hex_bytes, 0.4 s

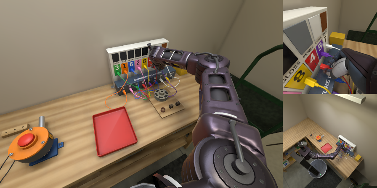R 88 420 663, -41 79 46, 88 20 43, 2, tips 15 28 104, 15 48 106, 6 38 53, -9 36 47, -18 35 43. Base. Head -37 46. Camera 552, 1 71 70, 100 -1 0

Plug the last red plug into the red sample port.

80B801817800800800FFF800800800800800800800800800800800800800800800800800800800800
